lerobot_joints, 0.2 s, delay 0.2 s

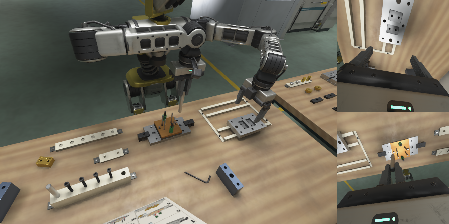R joints 110 23 -90 103 -70 94 -98, 382 -42 226, 0 0 -100, -2 -100 0, 13. L joints 98 40 -91 87 96 -94 -45, 500 200 158, 0 0 -100, 100 -3 0, 104. Torso joints 408. Base. Camera 813 -338 627, -62 35 -70, 42 90 8
{"right_j1.pos": 110.2, "right_j2.pos": 23.2, "right_j3.pos": -89.9, "right_j4.pos": 102.8, "right_j5.pos": -70.4, "right_j6.pos": 93.8, "right_j7.pos": -98.4, "right_grip.pos": 12, "left_j1.pos": 97.5, "left_j2.pos": 39.7, "left_j3.pos": -91.0, "left_j4.pos": 86.6, "left_j5.pos": 95.5, "left_j6.pos": -94.0, "left_j7.pos": -44.9, "left_grip.pos": 94, "t1.pos": 408.5, "forward.pos": 0.0, "left.pos": 0.0, "turn_left.pos": 0.0}

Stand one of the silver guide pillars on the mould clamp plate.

{"right_j1.pos": 104.4, "right_j2.pos": 20.2, "right_j3.pos": -93.8, "right_j4.pos": 106.0, "right_j5.pos": -76.8, "right_j6.pos": 87.6, "right_j7.pos": -93.6, "right_grip.pos": 0, "left_j1.pos": 97.5, "left_j2.pos": 39.8, "left_j3.pos": -91.0, "left_j4.pos": 86.7, "left_j5.pos": 95.5, "left_j6.pos": -94.0, "left_j7.pos": -44.9, "left_grip.pos": 94, "t1.pos": 408.5, "forward.pos": -0.1, "left.pos": 0.0, "turn_left.pos": 0.0}
